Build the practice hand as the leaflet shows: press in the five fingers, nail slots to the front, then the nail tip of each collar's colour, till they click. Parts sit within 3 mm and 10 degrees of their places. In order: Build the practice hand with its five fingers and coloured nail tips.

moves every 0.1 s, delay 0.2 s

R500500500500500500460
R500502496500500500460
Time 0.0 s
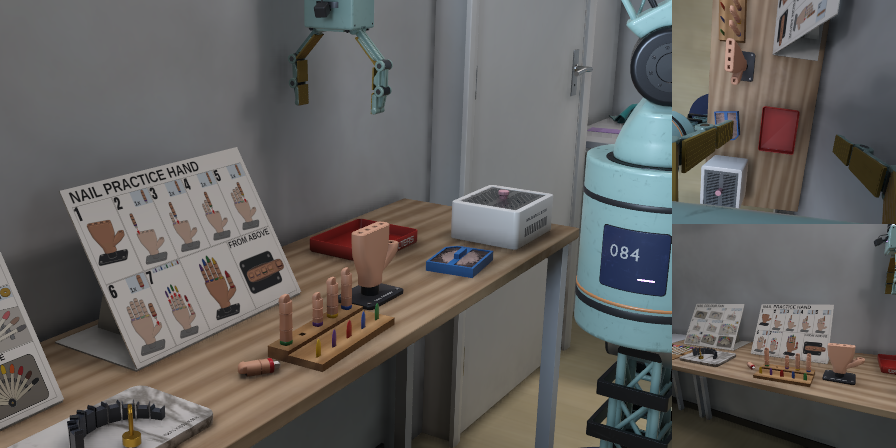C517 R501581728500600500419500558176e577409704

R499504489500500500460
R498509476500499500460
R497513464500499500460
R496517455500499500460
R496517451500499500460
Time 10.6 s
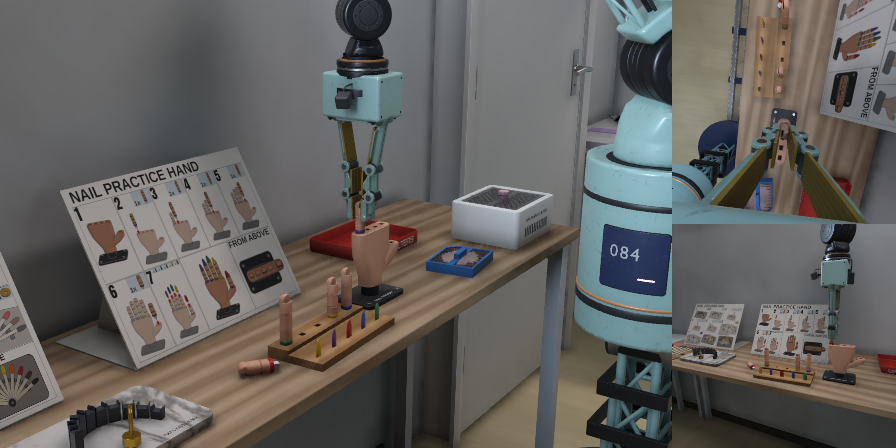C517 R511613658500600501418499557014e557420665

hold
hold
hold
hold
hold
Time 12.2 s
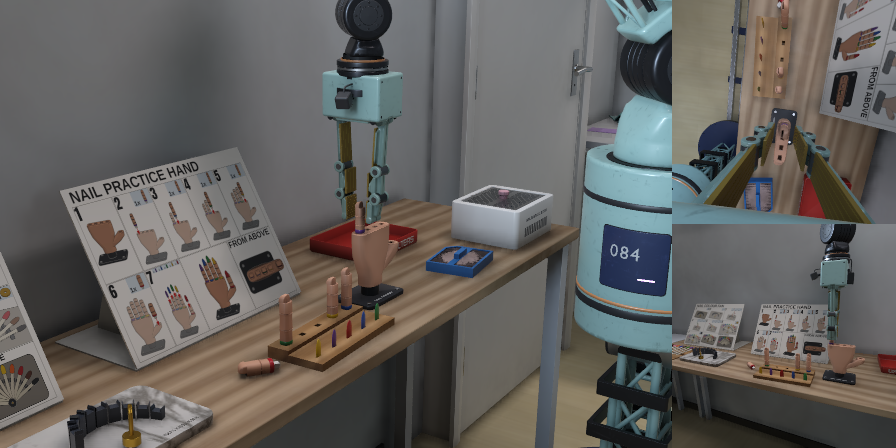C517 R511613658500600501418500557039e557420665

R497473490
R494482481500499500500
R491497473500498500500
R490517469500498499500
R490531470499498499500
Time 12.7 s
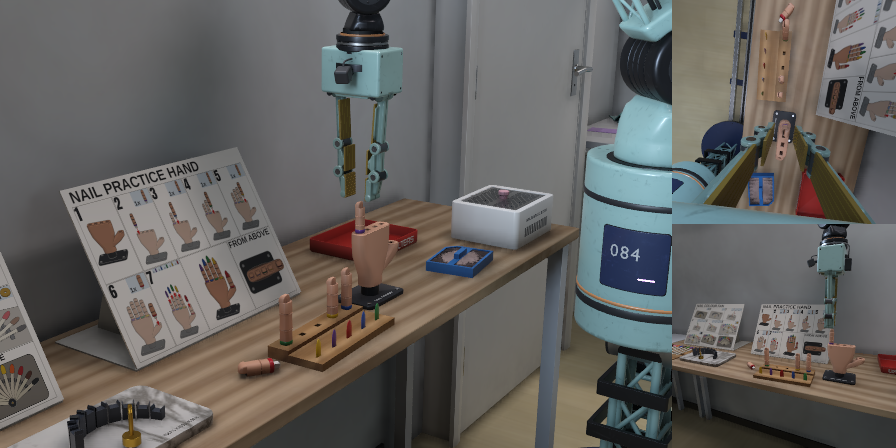C517 R510602654499600501418499557039e567414664

R491538475499498500500
R494538480
R497533487
R498527493498499501500
R500518497
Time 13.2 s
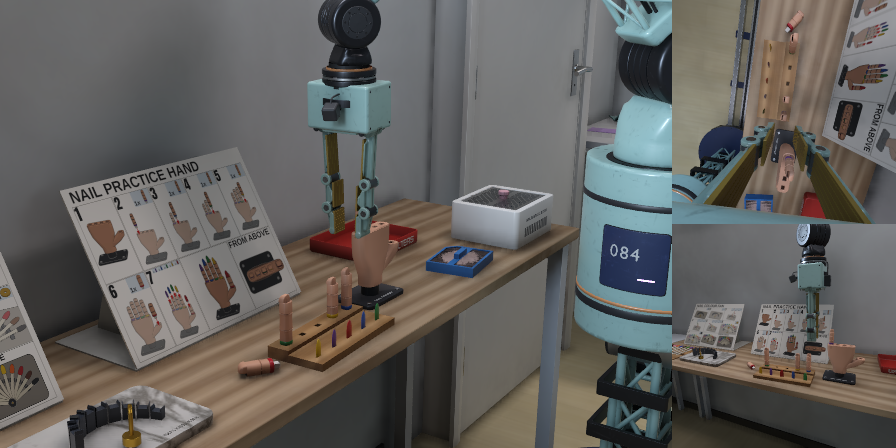C517 R505617639501600502416500554039e553425652

R500512499
hold
hold
R500500500
hold
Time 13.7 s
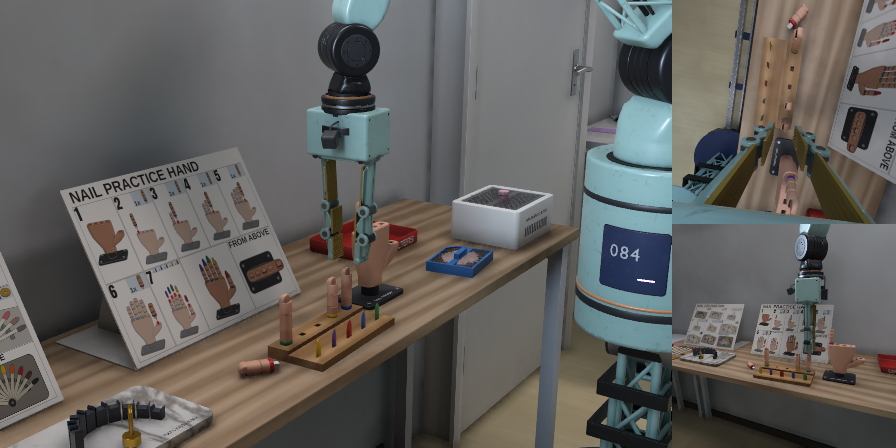C517 R505626637500600500415500553039e547431650

hold
hold
R500504500
R500509500
R500516501
R500520501
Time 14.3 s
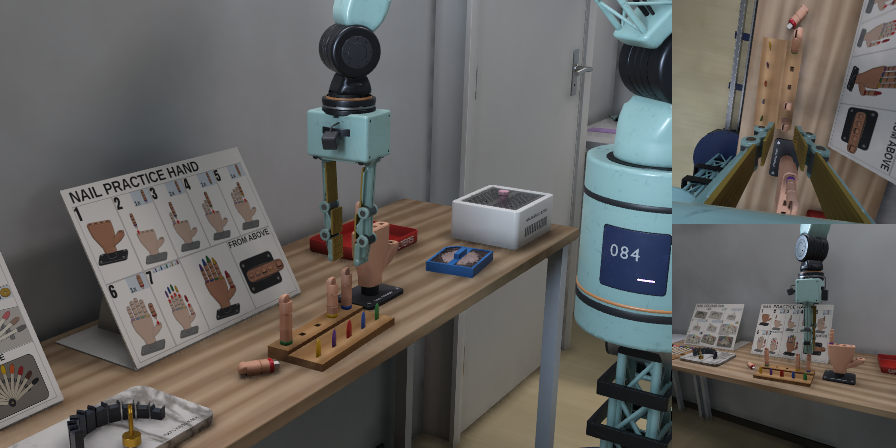C517 R505627637500600500415500553039e546432650

R499521500
R500518500
R500512500
R500506500
hold
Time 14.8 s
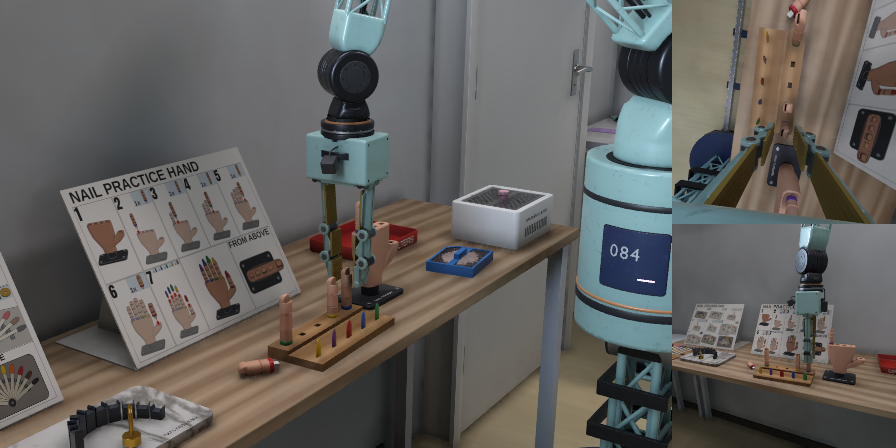C517 R505637638501600500415501553039e539439648

R500501500
R500500500500500501462
hold
hold
hold
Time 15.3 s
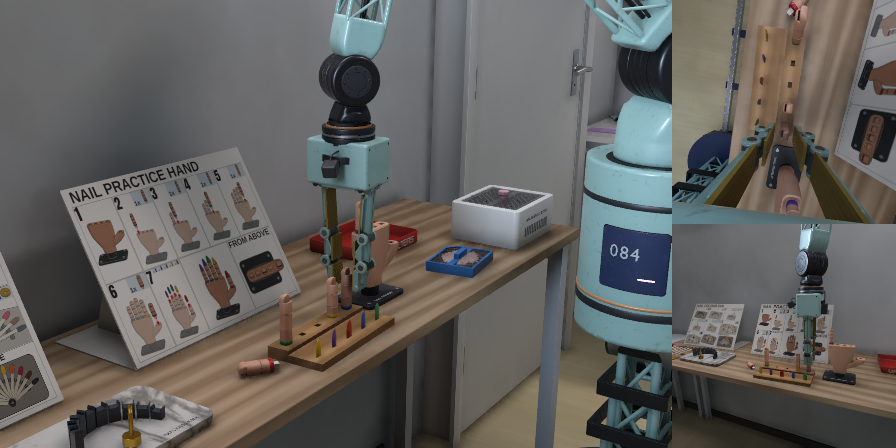C517 R505638638500600500415500553031e538440647

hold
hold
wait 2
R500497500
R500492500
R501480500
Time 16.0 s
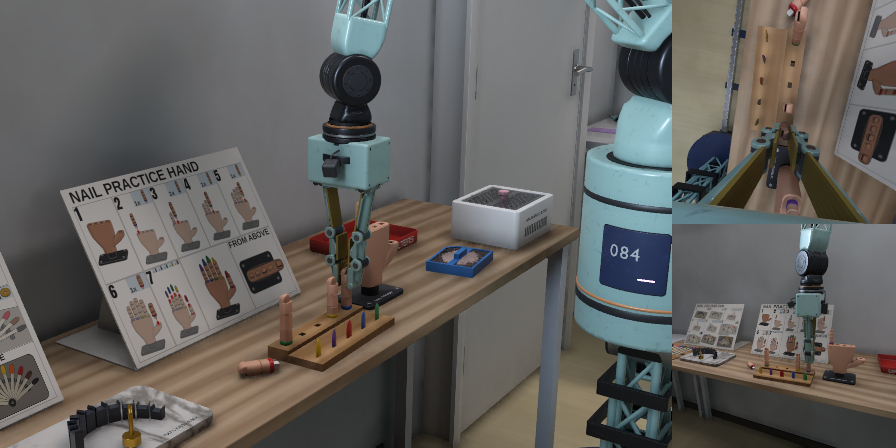C517 R505638638499600500415500553016e538440647

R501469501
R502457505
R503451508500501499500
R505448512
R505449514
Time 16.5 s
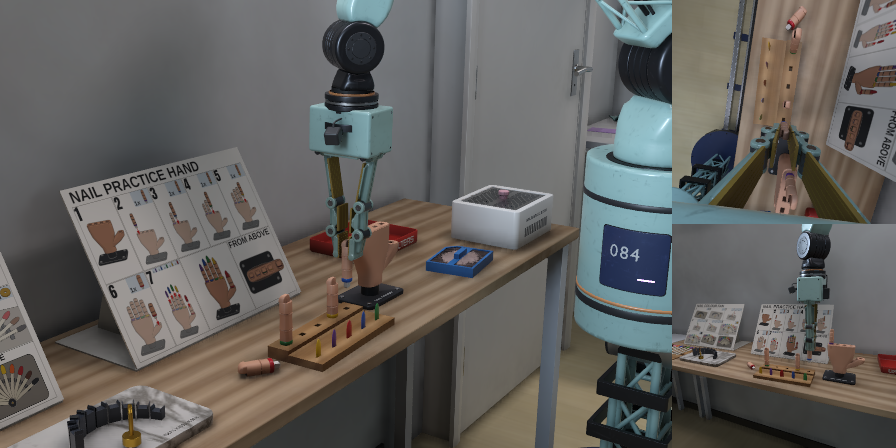C517 R505622639498600500416499554017e548430651

R505449516501501498500
R506449517
R508456521501501499500
R510466527501502499500
R512484533501502499500
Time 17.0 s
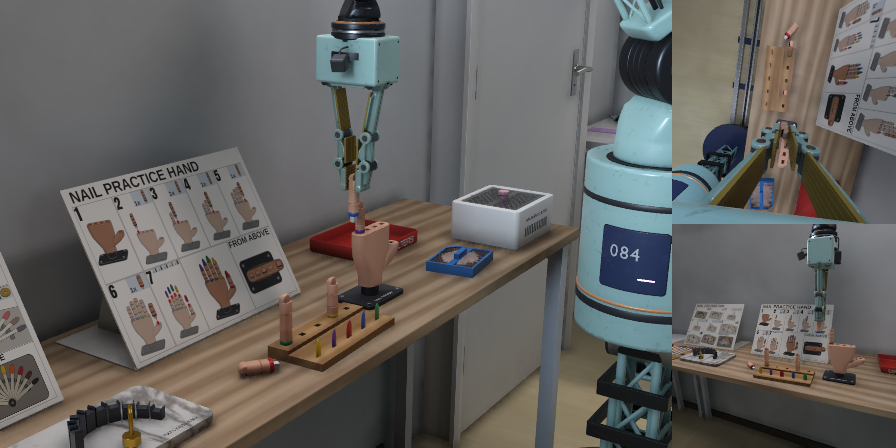C517 R508594647499600499416499555016e570412661

R513501534501502498500
R509518526501502499500
R506528515
R502530506
R501526502
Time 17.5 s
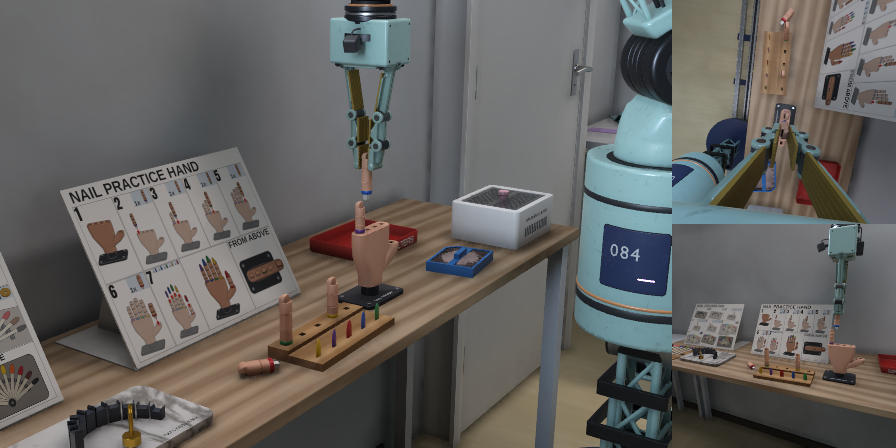C517 R514592662500600498418501558016e578407671

R500518500
R500511500
R500504500
hold
hold
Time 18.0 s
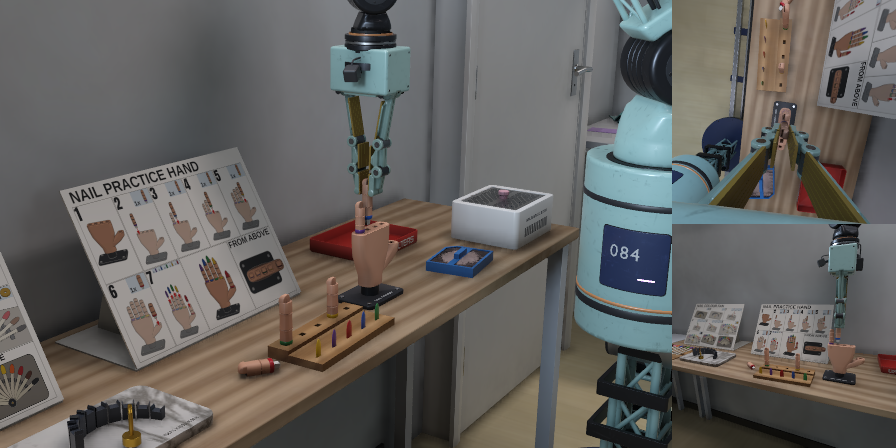C517 R515603663500600500418500558016e568413670

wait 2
R500501500
R500503500
R500505500
R500506500
R500506500
